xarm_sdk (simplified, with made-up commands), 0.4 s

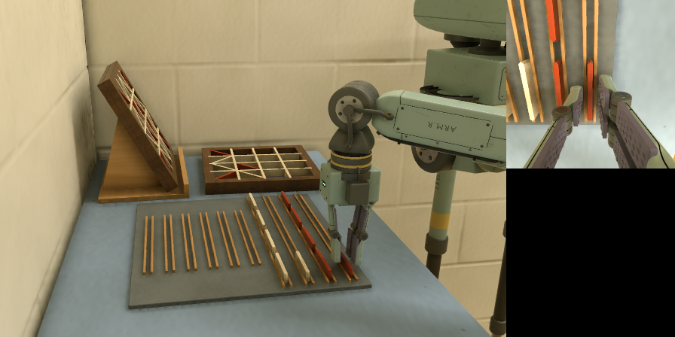R 530 138 860, 0 0 -100, -98 18 0, 18. Base. Camera 956 851 1281, -33 -89 -32, -94 34 0
arm.set_servo_cartesian([530.0, 138.1, 860.3, -180.0, 0.0, -100.6])
arm.set_gripper_position(126)
base.move(0.0, 0.0, 0.0)

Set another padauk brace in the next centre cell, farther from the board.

arm.set_servo_cartesian([530.0, 138.1, 857.2, -179.9, 0.0, -100.6])
arm.set_gripper_position(0)
